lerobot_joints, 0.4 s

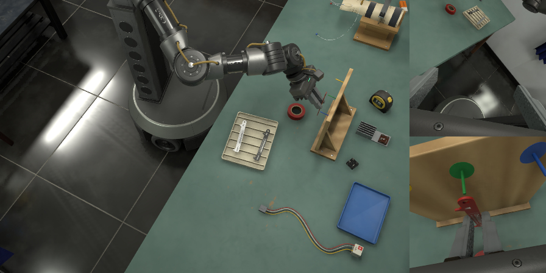R joints 50 39 -52 79 -44 -51 -82, 707 -371 123, 65 -14 -75, -21 -98 0, 13. L joints 50 63 -41 143 -55 9 -72, 363 155 325, 8 -83 -55, -87 -33 37, 110. Torso joints 803. Base. Camera 611 -1161 1223, -19 46 -87, 96 28 -6
{"right_j1.pos": 49.9, "right_j2.pos": 39.5, "right_j3.pos": -51.8, "right_j4.pos": 79.4, "right_j5.pos": -43.8, "right_j6.pos": -50.7, "right_j7.pos": -81.8, "right_grip.pos": 12, "left_j1.pos": 49.7, "left_j2.pos": 62.5, "left_j3.pos": -41.2, "left_j4.pos": 142.5, "left_j5.pos": -54.9, "left_j6.pos": 9.2, "left_j7.pos": -71.7, "left_grip.pos": 100, "t1.pos": 802.6, "forward.pos": 0.0, "left.pos": 0.0, "turn_left.pos": 0.0}

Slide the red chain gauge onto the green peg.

{"right_j1.pos": 50.9, "right_j2.pos": 38.6, "right_j3.pos": -52.5, "right_j4.pos": 76.4, "right_j5.pos": -42.4, "right_j6.pos": -49.3, "right_j7.pos": -83.7, "right_grip.pos": 0, "left_j1.pos": 49.6, "left_j2.pos": 62.6, "left_j3.pos": -41.2, "left_j4.pos": 142.6, "left_j5.pos": -54.9, "left_j6.pos": 9.2, "left_j7.pos": -71.6, "left_grip.pos": 100, "t1.pos": 802.6, "forward.pos": -0.2, "left.pos": 0.0, "turn_left.pos": 0.0}
